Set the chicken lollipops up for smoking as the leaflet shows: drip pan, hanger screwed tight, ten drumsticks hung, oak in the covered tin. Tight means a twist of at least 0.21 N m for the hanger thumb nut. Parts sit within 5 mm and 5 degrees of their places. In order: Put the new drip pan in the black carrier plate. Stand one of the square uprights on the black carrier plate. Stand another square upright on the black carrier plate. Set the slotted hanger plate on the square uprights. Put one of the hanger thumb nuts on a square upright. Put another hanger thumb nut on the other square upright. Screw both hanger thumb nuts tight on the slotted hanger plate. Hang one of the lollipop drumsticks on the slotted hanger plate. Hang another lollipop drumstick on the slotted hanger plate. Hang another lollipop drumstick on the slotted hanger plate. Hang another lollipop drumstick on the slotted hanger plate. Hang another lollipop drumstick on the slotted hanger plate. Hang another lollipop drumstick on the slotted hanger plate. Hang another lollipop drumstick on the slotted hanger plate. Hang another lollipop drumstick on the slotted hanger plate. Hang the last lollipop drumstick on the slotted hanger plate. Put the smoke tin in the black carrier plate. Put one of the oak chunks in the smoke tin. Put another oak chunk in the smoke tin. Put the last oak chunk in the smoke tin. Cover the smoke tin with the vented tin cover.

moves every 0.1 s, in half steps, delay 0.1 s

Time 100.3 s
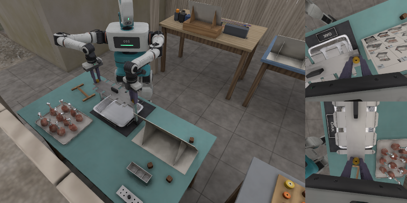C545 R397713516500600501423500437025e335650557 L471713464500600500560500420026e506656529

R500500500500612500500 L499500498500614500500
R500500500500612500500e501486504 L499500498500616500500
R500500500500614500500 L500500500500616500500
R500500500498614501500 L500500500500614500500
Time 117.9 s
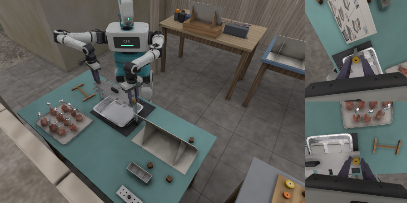C545 R397713516500600500419500559036e335647558 L470714463500600500440500420036e506657529

R500500500500396500500e499506498 L500500500500388500500
R500500500500394500500 L500500500500390500500
R500500500500394500500 L500500500500390500500
R500502500500396500500 L500500500500390500500e501490502
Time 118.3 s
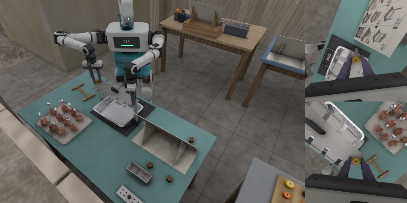C545 R397713516500600500401500483036e335649557 L471714463500600500520500402036e506657529

R500500500500396500500 L500500500500388500500
R500498500500394500500 L500498500500388500500
R500502500500394500500e499508498 L500500500500390500500
R500502500500396500500 L500500500499390498500
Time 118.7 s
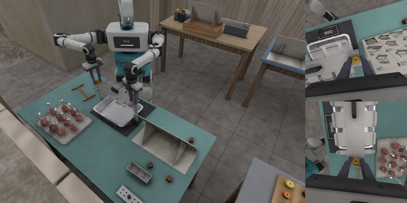C545 R397713516500600500444500417036e335652557 L470713463500600501587500450036e506655529

R500500500500396500500 L500500500499390498500
R500500500500394500500 L500500500500388500500
R500500500500394500500e502502499 L500500500500414500500
R500500500501396502500 L500500500500460500500
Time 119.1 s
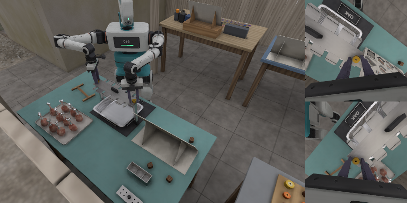C545 R397714516500600500521500402036e334654557 L471714463500600500595500530036e506655529

R500500500501420502500
R500500500500462500500
L500500500500500500500
R500500500500500500500
